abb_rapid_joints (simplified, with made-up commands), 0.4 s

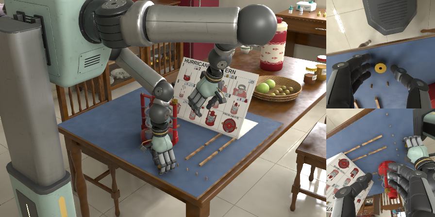R joints 103 72 -124 123 -50 0 -23, 432 -268 266, 13 35 -93, -94 35 0, 36, tips 0 -28 145, 23 26 146, 0 26 147, -23 26 147. L joints 56 -19 -114 65 -65 -24 70, 302 -164 31, 0 0 -100, 27 96 0, 44, tips 0 32 144, 23 -30 147, 0 -30 146, -23 -29 146. Torso joints 889. Base. Camera -575 -951 863, 68 59 -44, 65 -76 -3
T_ROB_R: MoveAbsJ [103.0,72.4,-123.6,123.4,-49.7,0.1,-22.8], v10, fine, tool0;
T_ROB_R: g_MoveTo 36.5;
T_ROB_R: Set_thumb [0.0,-27.8,145.2];
T_ROB_R: Set_index [23.0,25.6,146.2];
T_ROB_R: Set_middle [0.0,26.4,146.6];
T_ROB_R: Set_ring [-23.0,25.8,146.5];
T_ROB_L: MoveAbsJ [56.5,-19.0,-114.2,65.1,-65.3,-23.7,69.9], v10, fine, tool0;
T_ROB_L: g_MoveTo 44.0;
T_ROB_L: Set_thumb [0.0,31.5,144.5];
T_ROB_L: Set_index [23.0,-30.0,146.5];
T_ROB_L: Set_middle [0.0,-30.1,146.2];
T_ROB_L: Set_ring [-23.0,-29.4,146.4];
Set_torso [888.8];
Set_base [0.0,0.0,0.0];

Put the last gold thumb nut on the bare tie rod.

T_ROB_R: g_MoveTo 37.0;
T_ROB_R: Set_thumb [0.0,-28.0,145.1];
T_ROB_R: Set_index [23.0,25.7,146.2];
T_ROB_R: Set_middle [0.0,27.0,146.4];
T_ROB_R: Set_ring [-23.0,25.9,146.4];
T_ROB_L: MoveAbsJ [56.4,-18.9,-114.2,65.2,-65.2,-23.8,69.9], v10, fine, tool0;
T_ROB_L: g_MoveTo 30.8;
T_ROB_L: Set_thumb [0.0,23.9,144.5];
T_ROB_L: Set_index [23.0,-21.3,146.5];
T_ROB_L: Set_middle [0.0,-22.4,146.2];
T_ROB_L: Set_ring [-23.0,-20.7,146.4];
Set_base [-0.2,0.0,0.0];
